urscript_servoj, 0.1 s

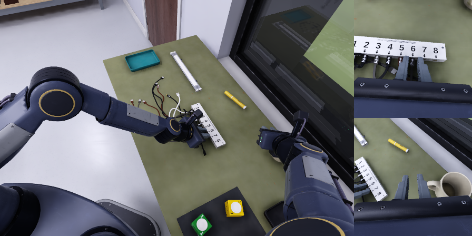R joints 50 30 13 90 44 25 85, 559 -489 156, 73 13 -67, 18 -98 0, 17. L joints -38 82 5 68 61 -13 102, 552 -296 22, 53 -53 -67, -71 -71 0, 17. Torso joints 522. Camera 164 -292 702, 52 16 -84, 33 -94 3
servoj([0.8653, 0.5252, 0.2252, 1.5720, 0.7755, 0.4342, 1.4840]) # right
rq_move(216) # right
servoj([-0.6599, 1.4383, 0.0873, 1.1805, 1.0595, -0.2196, 1.7816]) # left
rq_move(215) # left
set_torso([0.522])

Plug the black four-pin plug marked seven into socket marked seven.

servoj([0.8633, 0.5261, 0.2248, 1.5717, 0.7753, 0.4327, 1.4852]) # right
servoj([-0.6602, 1.4366, 0.0870, 1.1822, 1.0602, -0.2199, 1.7815]) # left
rq_move(199) # left
